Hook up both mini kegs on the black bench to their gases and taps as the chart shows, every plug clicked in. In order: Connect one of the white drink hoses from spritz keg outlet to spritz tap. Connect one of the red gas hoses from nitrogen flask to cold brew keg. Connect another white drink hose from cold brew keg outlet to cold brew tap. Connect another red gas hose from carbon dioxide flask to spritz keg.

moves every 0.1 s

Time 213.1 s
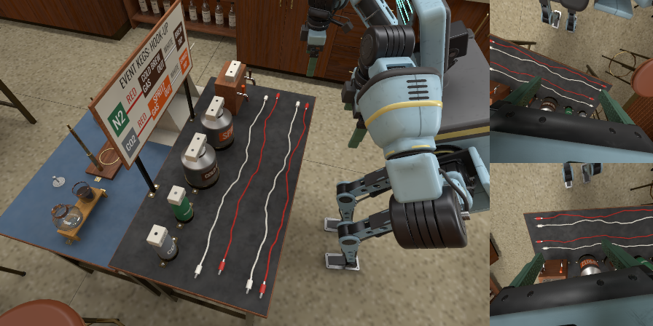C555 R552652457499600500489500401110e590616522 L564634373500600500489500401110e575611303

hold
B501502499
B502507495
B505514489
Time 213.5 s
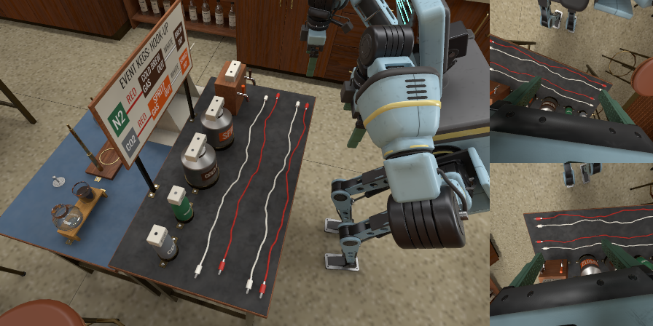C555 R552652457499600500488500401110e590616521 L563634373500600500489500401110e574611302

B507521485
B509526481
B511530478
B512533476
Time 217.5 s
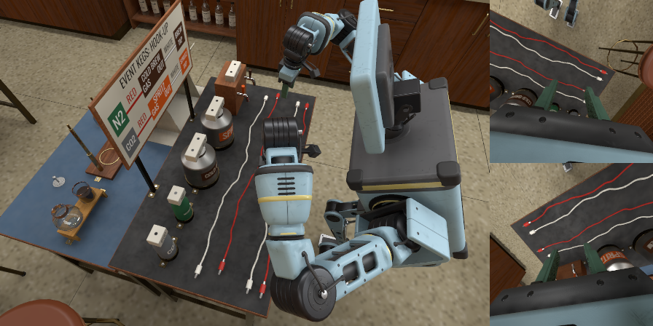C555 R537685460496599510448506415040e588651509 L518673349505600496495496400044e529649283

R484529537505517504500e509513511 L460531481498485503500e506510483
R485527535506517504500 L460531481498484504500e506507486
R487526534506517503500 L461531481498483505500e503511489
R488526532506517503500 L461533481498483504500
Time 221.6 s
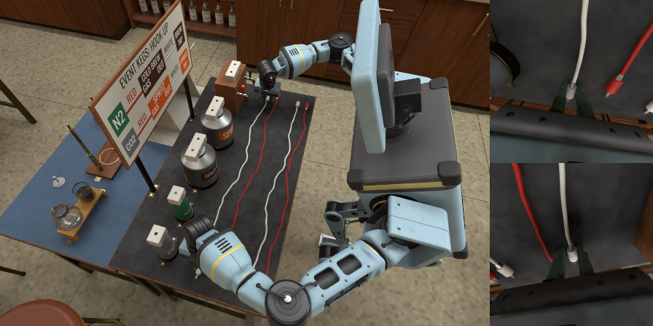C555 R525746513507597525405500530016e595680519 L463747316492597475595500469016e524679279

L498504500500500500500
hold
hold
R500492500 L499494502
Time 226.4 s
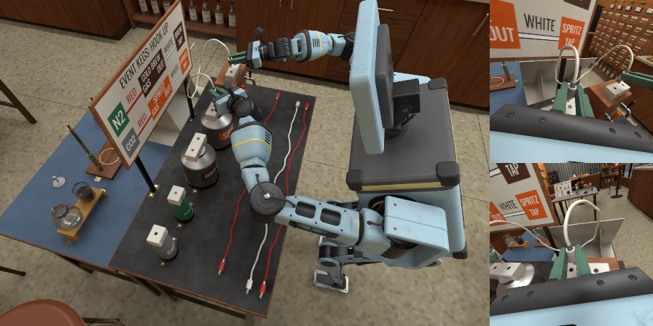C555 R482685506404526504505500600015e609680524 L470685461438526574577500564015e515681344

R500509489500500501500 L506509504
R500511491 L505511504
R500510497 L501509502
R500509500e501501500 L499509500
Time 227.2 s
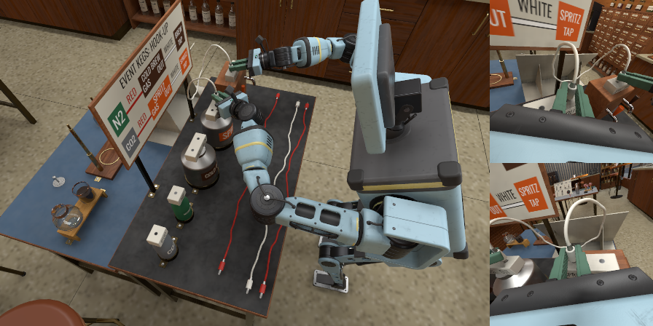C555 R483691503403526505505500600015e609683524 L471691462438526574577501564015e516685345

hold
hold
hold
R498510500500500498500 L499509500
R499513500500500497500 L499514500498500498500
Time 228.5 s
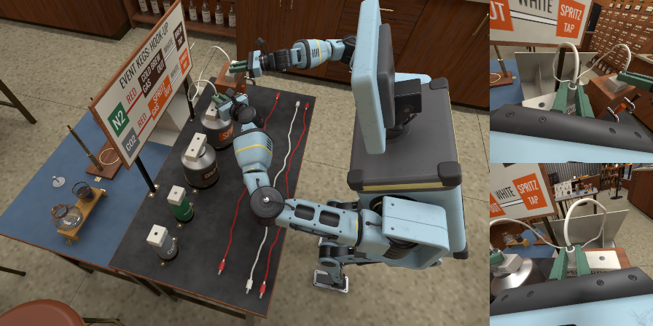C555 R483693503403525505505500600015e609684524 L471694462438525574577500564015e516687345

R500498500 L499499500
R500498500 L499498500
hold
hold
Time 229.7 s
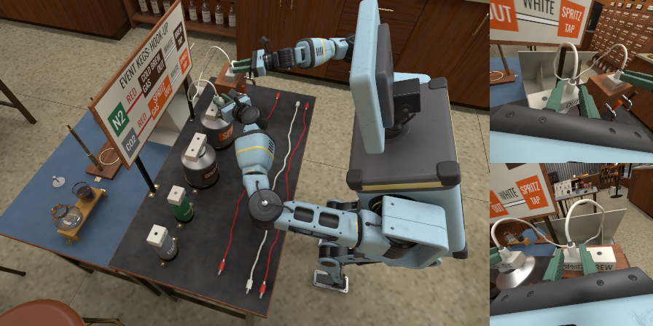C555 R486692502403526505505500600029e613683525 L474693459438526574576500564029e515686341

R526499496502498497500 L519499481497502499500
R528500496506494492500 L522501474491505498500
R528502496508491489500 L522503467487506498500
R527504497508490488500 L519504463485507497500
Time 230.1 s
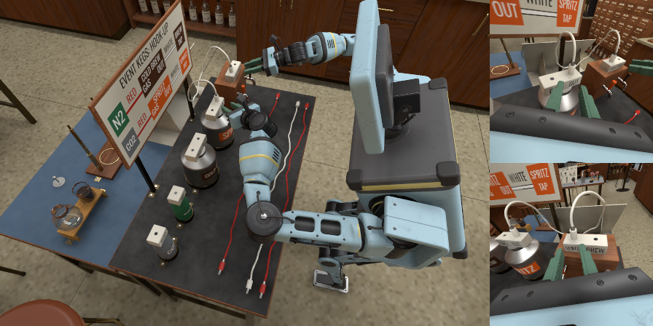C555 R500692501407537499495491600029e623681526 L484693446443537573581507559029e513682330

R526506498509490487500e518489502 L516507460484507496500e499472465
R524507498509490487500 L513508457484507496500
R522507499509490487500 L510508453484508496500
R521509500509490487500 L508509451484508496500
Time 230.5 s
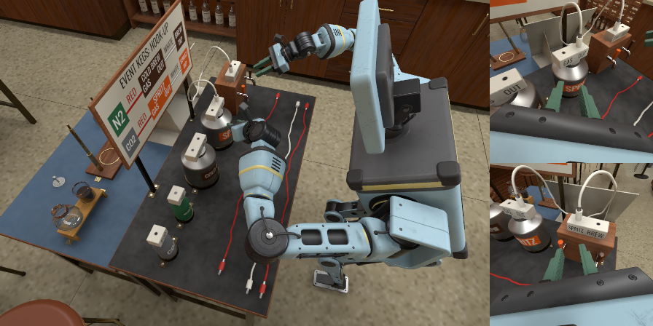C555 R510695500416554492478480596029e629677526 L489696427454557568587514547029e513672314

R520509502509490487500 L506510450484507497500
R519510502509490487500e501499500 L505511450485507497500e509488463
R518511503509490487500e500497500 L503511450485507496500e512490463
R517512503508490487500 L501511449486507496500e512494466
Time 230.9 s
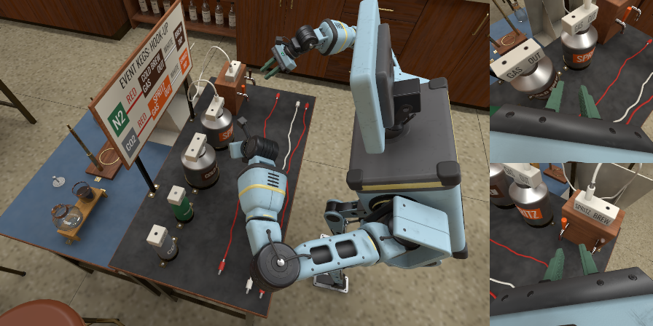C555 R519699502430570489460474588029e631676526 L491700405463573558592519534029e517667297

R516513504508491487500 L499512449486507497500e512498469
R515514505509491487500 L498512450486507497500e513499469
R514514505509490488500 L498513450486507497500e513499473
R513515506509490488500 L497514450486506497500
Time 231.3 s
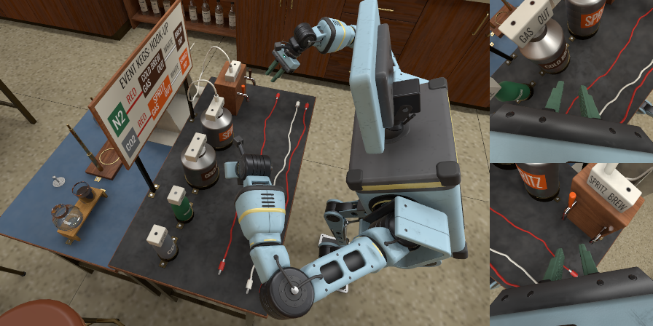C555 R525705504446583491443472577029e629676526 L490706383472585545596521520029e523667284

R512515506509491487500 L496514451486506497500
R512516506509491487500 L495515450485506496500
R511516507509490487500 L494516450485507496500
R510517508509490487500 L494516451485507497500e511501484
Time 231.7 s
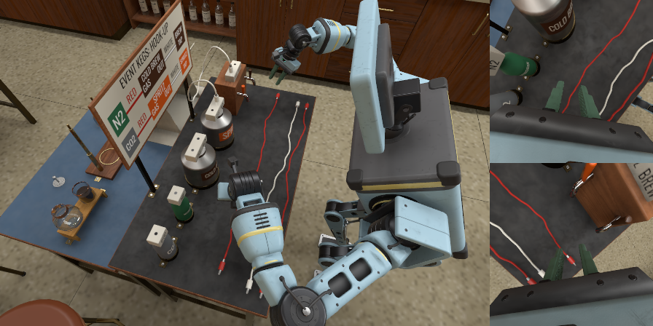C555 R530712507464593496427475564029e625675526 L488713361481594528598519506029e528668274

R509518507509491487500 L494517452485507497500e510501486
R508518507509491488500 L493518453485507497500e508502489
R507518508509490488500 L493520455484507497500
R507519508509491487500 L493520458484507497500
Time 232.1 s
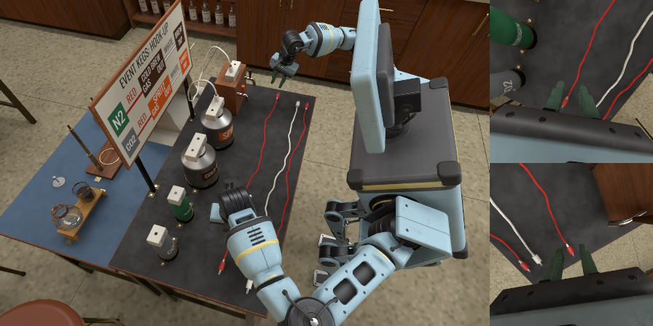C555 R533720510482598505415482549029e619675526 L485720341487599508599514491029e532669269

R507520507509491487500 L494520463484507497500
R506519507509490487500 L494519466485507497500
R505519507509490488500 L495520471485507497500
R505520507509491488500 L496521475484507497500
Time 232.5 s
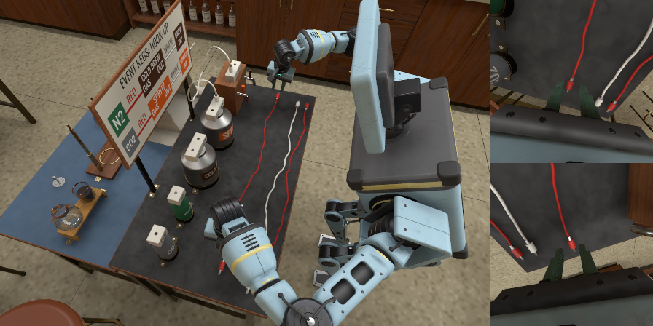C555 R536729513499598518406493534029e612676524 L483729326492599486597505478029e532672269

R504519506508492489500 L497520482486506497500
R502518504505495493500 L497518489491504498500e494500506
R502513503503497496500e496500499 L499513494495502499500
L500505497
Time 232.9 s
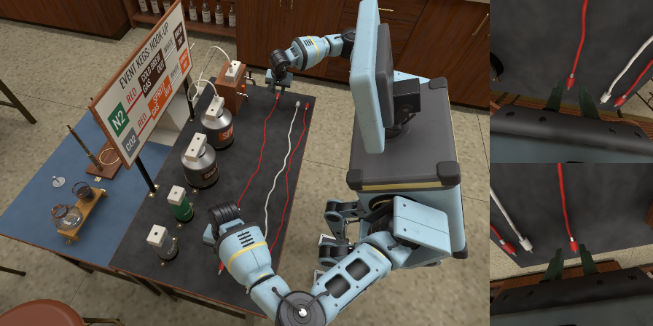C555 R537736515507597524404500527029e608677523 L482736322494597475596499473029e530672272

R500500500
hold
hold
R500508504 L499508499
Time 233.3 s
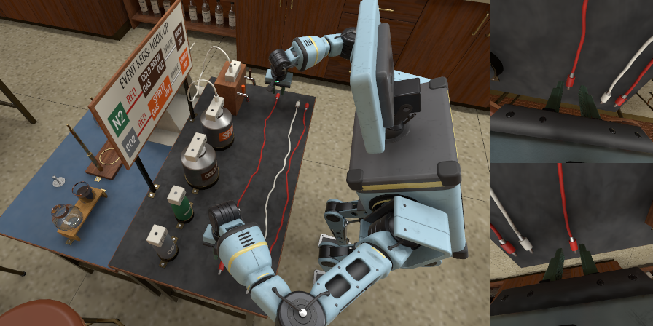C555 R537736515507597525404500527029e608677523 L482736322493596475596500473029e530672272

R500515507500501500500 L498516497
R500519507 L498520496500499500500
R500518506 L498518496
R501515505 L499515496
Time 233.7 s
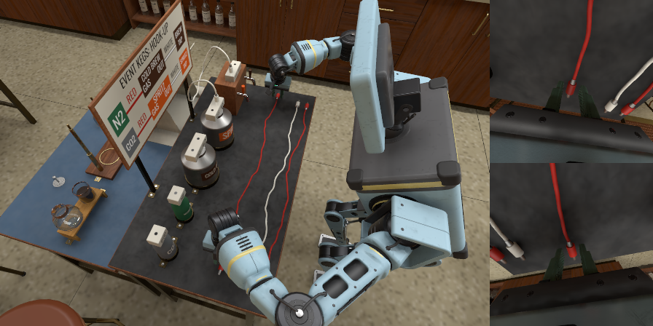C555 R537744518508597525404500528029e608679523 L481744320493596474596500474029e529675271

R502512503 L500512496
R501508502 L500508498
R500504501 L499504499
hold
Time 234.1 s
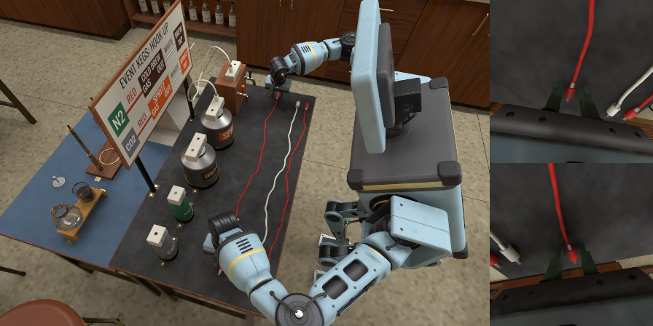C555 R537746518507597525404500528029e608680523 L481747319493597475596500474030e530677271

hold
R500501500500500500471 L499501500501500500470
hold
L499501500500500501500
hold
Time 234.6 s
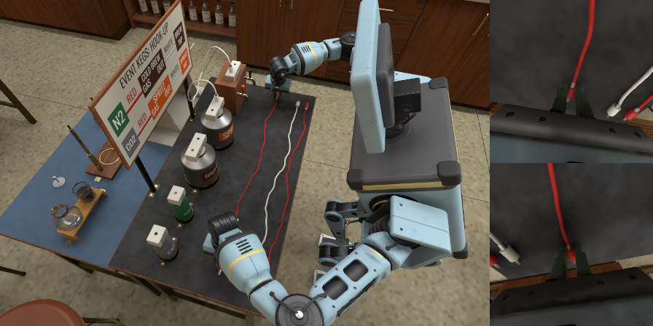C555 R537746518507597525404500528015e608680523 L481747319493597475596500474015e530677271

hold
hold
R500490499 L500490500
R499478496500501500500 L500478501
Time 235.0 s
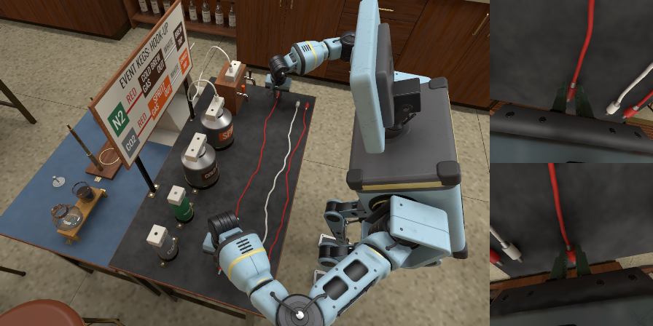C555 R537743518507597525404500528015e608680523 L481744319493597475596500474015e530676271

R495468488496503504500 L499469504505497502500
R491464480493505508500 L499466506510494504500
R488465473490507510500 L498468508513491505500
R486467468488508511500e503489501 L497471510515490505500
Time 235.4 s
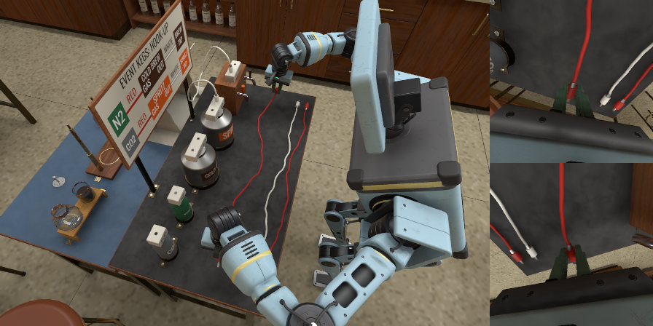C555 R533729509497599513407492537015e609677524 L481730322489599489598510484015e534673267

R484470465488508512500 L497474512516490505500e512495488
R482470461488508513500 L496474512516491506500e512493489
R479471457488508512500 L495475513515491506500e510497490
R478473455488508512500 L496477513515490506500e509501491
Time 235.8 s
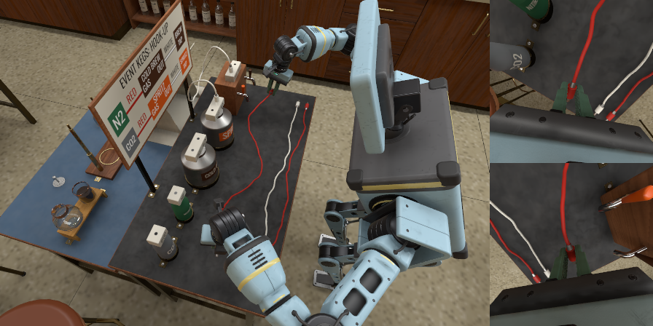C555 R527717493482598499414485548015e608673523 L479720327481598508598519500015e538671262

R477474454488508512500 L494477514516490506500e509499492
R477476454488507511500 L493479515516491506500
R476477454489507511500 L493480516515490506500
R475478454490507511500 L492480516515490506500
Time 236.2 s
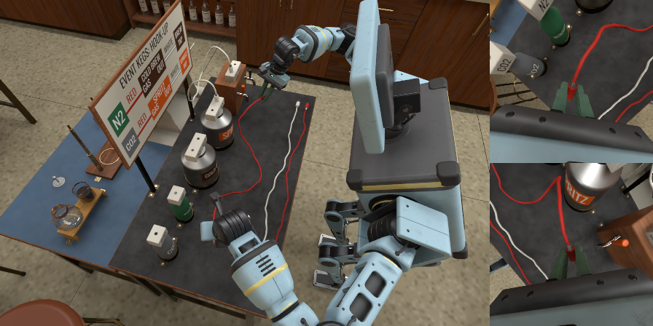C555 R515705471462591484424480562015e601670521 L476710334468591528594526522015e541671259

R474480453490507511500 L491481516516491506500
R474481453489507511500 L490482516516491506500
R473482453489507511500e475496487 L489483517516490506500
R472483455490507511500e474495485 L489484517515490506500
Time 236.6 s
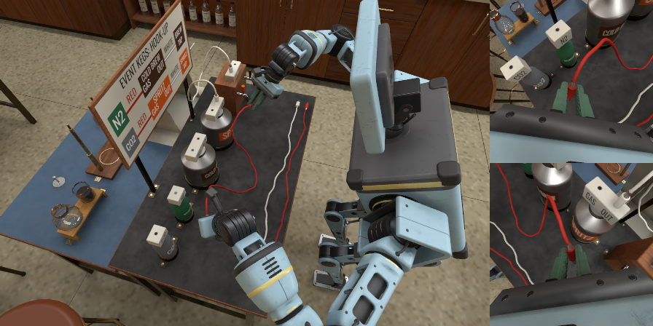C555 R504697450446581475435479573015e591669516 L471702341455579542587527542015e543672258

R471484455490507511500e474496484 L488486517515491506500
R469484455489508512500 L487488517516491506500
R468485456489508512500 L485488516516490506500
R467486457489508512500 L485489516516490506500
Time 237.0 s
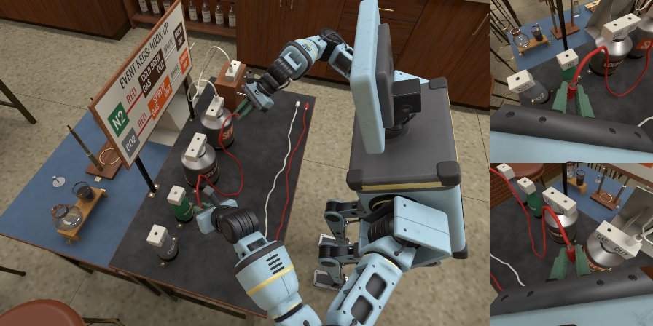C555 R490690430431566470447482583015e578668507 L465697349442563551577522560015e542673258

R465487458488508512500 L484490516515491506500
R463488460488508513500 L483491516515491506500
R462490464488508513500e473512471 L481493515516490506500
R463492468488509513500e475514470 L481494514516490506500
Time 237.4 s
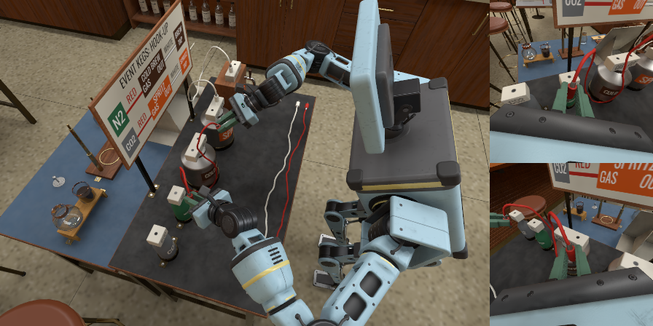C555 R475685413417547469460490591015e565672495 L457693356429545554565513575015e539676260

R463494473488509513500 L480495514515490506500
R463496478489508513500 L478496513515490506500
R465498485491507511500 L478499512513492505500
R469501491494505507500 L480500510509494504500e489510512
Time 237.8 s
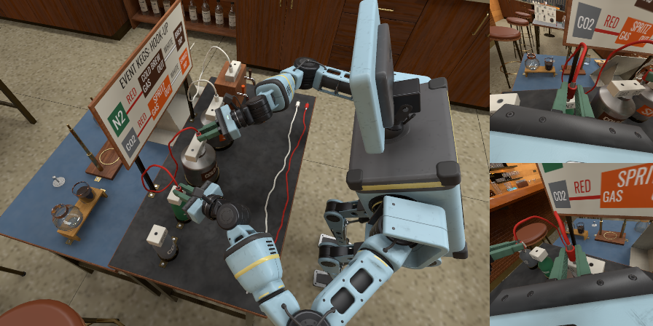C555 R460684403408528472471499596015e556681482 L448692361419529552555502584015e534682266

R475502496497503504500 L482501508505497502500
R481502499 L485501507502499501500
R489502501 L491502504
hold
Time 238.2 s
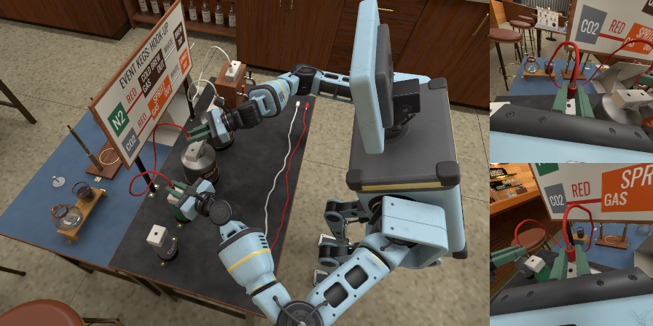C555 R453684403407526473472500596015e553683476 L442693364418526551553500585015e530683270

hold
hold
L500500500
hold
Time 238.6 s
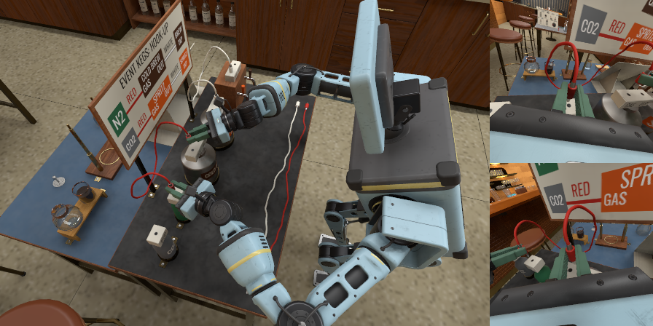C555 R453685403407526473472500596015e553684476 L443693364418526551553500585015e530683270

R500500500
hold
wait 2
R502505493 L501504503
R503510487e498503494 L502508505
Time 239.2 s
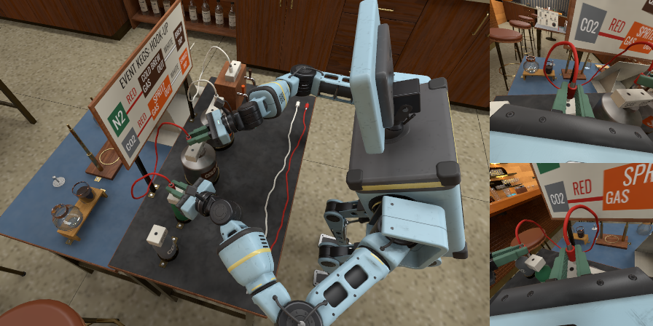C555 R453686401407526473472500596015e553684475 L443694364418526551553500585015e530683270

R502512490 L501510504
R500510497 L500509501
R500510500 L500510500
R500509500 L500509500
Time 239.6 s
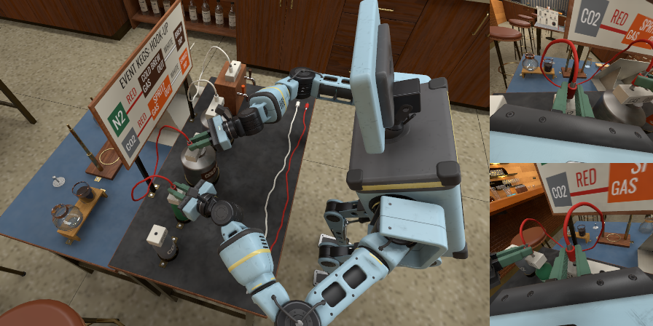C555 R454689399407525473472500596015e553686474 L443698365418526551553500585015e530686271

R500512500501500499500 L499509500
R499515500501500497500 L499511500499500499500
R498515500 L499510500499500498500
hold
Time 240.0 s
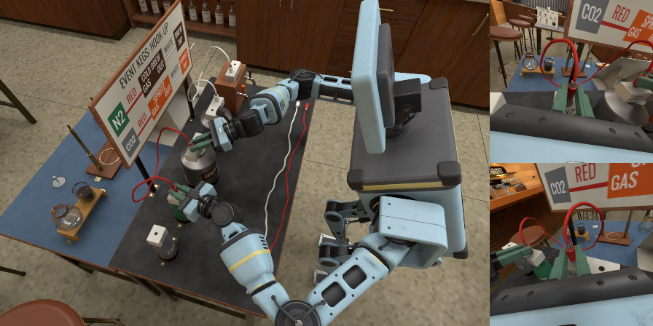C555 R454691399407526474473500596015e553688474 L443700365418526551553500585015e530688271

R498507499
hold
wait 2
R498510499 L499509500499500498500
R499514500501500497500 L499513500
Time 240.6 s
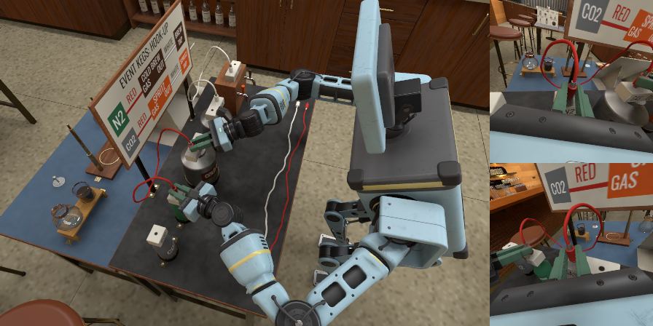C555 R454692399407525474473499596015e553688474 L443700365418526551553500585015e530688271

R499518500 L499516500498500497500
R499520500 L499518500498500497500
L499519500
R498517500
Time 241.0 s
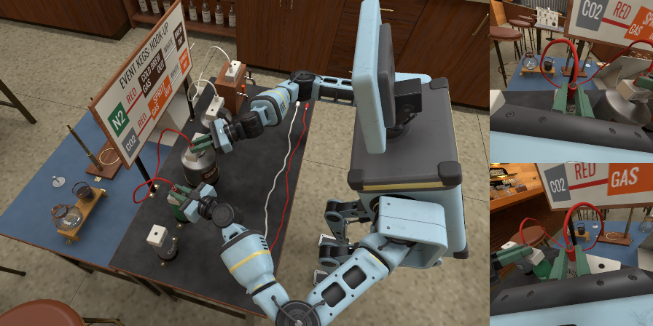C555 R454693400407524474473499596015e553690474 L443702365418525551553501585015e530689271

L499514500
hold
R498514500 L499513500
R499507500500500497500 L499506500499500497500e500494499
R499500500500500498500 L500500500500500499500e500493499
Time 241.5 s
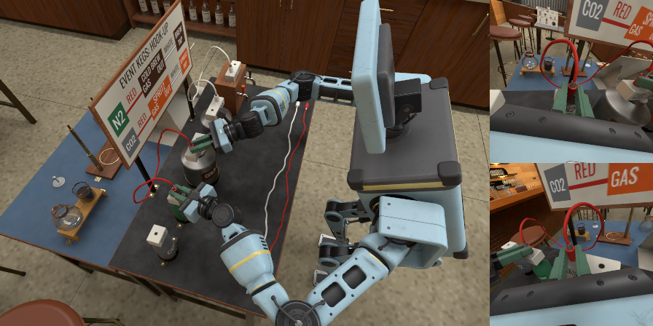C555 R454693400407525473473500596015e553690474 L443702365418525551553500585015e530688271

R499498500 L500498500e501496498
hold
hold
R500498500500500501514 L500498500500500500514
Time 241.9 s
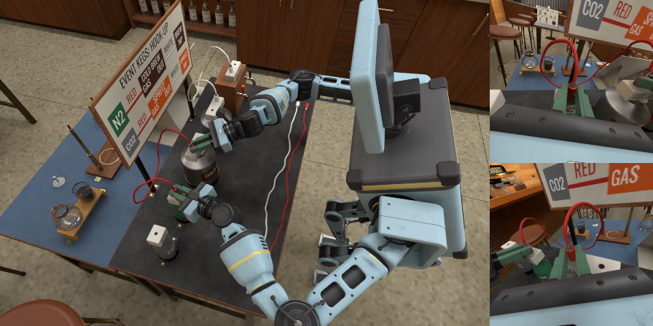C555 R454693400407526473473500596015e553689474 L443702365418526551553500585015e530687271

hold
hold
hold
L501501499
R506500502 L506500496
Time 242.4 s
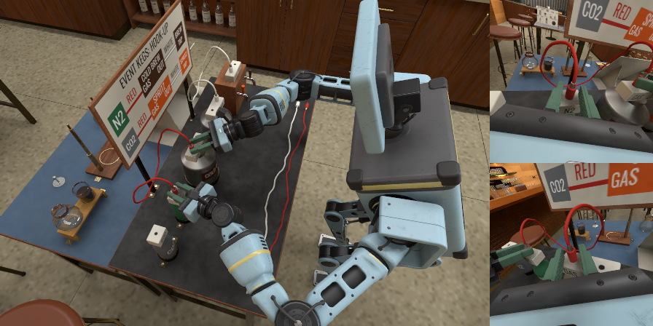C555 R454693400407526473472500596029e553689474 L443701365418526551553500585029e530687271

R513499504 L512499493
R520498504 L518498491
R526498504501499499500e508498517 L523498489499501500500
R533500508505497495500e511487524 L528500486494504498500
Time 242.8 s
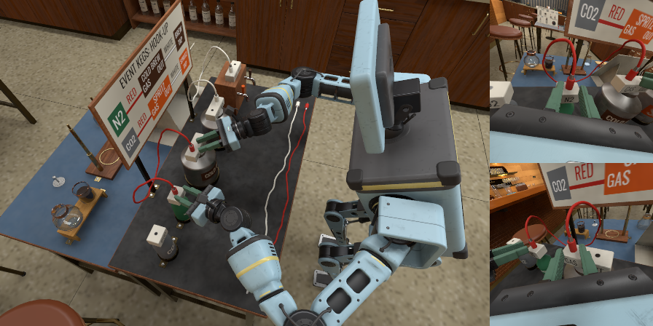C555 R462692401407526473472499596029e556689480 L450700361418526551553501585029e535687265

R540502513509494491500e515478530 L531501485488507495500
R543504518511492488500e519475533 L531502484485509494500
R544505523512492487500e521474531 L531503483485510494500
R544508528512492487500e526476533 L529505482485510494500
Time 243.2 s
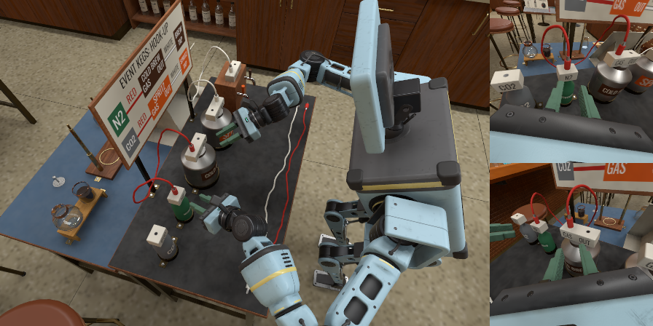C555 R480693409415544470462490592029e564679493 L464701354427542554564512576029e543680257

R544509532512491487500 L528506481484510494500
R543510534512491487500 L527507481484510494500
R542510536511492487500 L526507481484510493500
R541511538511492488500 L525508480484510493500
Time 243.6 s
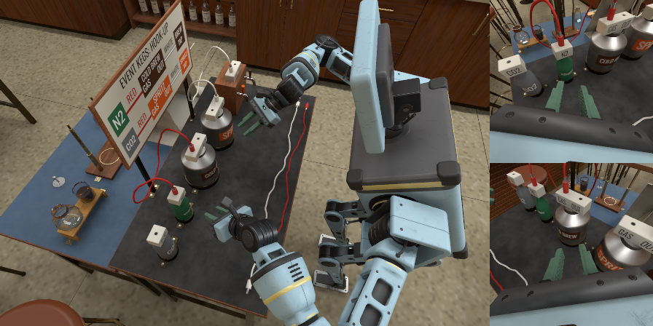C555 R499697424429563469448483584029e577672507 L476703345440561552576522562029e551677252

R540511539511492489500e535491525 L523509479484510494500
R539512540511492488500e536492522 L522509479484510494500e506499498
R538513540511493488500e536496519 L522510479484510494500e507498496
R537514541510493489500e537499516 L520512479485510494500e507498497
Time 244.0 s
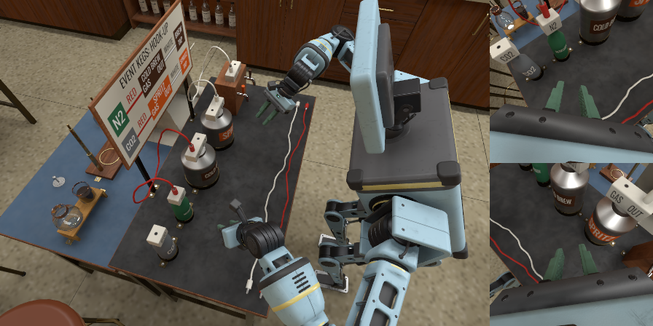C555 R516702441443578474437479574029e593670517 L486707336454577543586527543029e555676249

R536514542510492489500 L519512479485510494500e505499498
R535515543511492488500 L518513478484510494500e504500499
R534515543511493488500 L517513479484509494500e501499500
R534516543511492488500 L515515480484509493500
